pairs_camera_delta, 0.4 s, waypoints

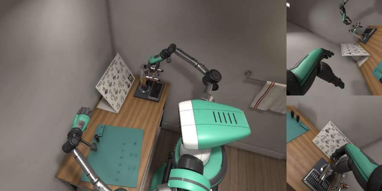R 71 -183 1431, -7 66 75, -100 -10 -1, 5, tips 14 35 124, 24 58 126, 6 53 125, -10 43 56, -22 42 51. L -323 139 1084, -26 2 97, -40 91 -13, 96, tips 15 12 123, 21 -106 124, 4 -106 125, -13 -107 122, -28 -104 102. Base. Camera 2084, 2 -65 -76

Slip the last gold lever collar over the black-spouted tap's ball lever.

R: position x=+12 y=-15 z=+39 rotation rx=+0.1 ry=+3.0 rz=+3.3 grip=-5 thumb thumb_x=+3 thumb_y=+11 thumb_z=-4 index index_x=-2 index_y=-11 index_z=-4 ring ring_x=+0 ring_y=+0 ring_z=+0 little little_x=+1 little_y=-2 little_z=+2 | L: position x=+0 y=+0 z=+0 rotation rx=+0.3 ry=+0.1 rz=-0.2 | base forward=+0 left=+0 turn_left=+0.0
